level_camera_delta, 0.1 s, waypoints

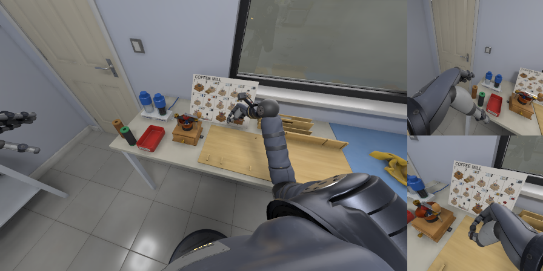R 129 462 512, -54 84 7, 14 0 99, 4, tips 15 33 124, 16 59 125, 7 45 63, -10 43 56, -22 42 51. L -470 273 250, 53 65 54, 50 28 -82, 96, tips 15 12 123, 21 -106 124, 4 -106 125, -13 -107 122, -28 -104 102. Base. Head -24 49. Camera 674, 0 75 66, 100 0 0

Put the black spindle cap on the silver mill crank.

R459472515500499500496t501511497i502488496m500500500r500500500l500500500 L500500500 B500500499 E504500
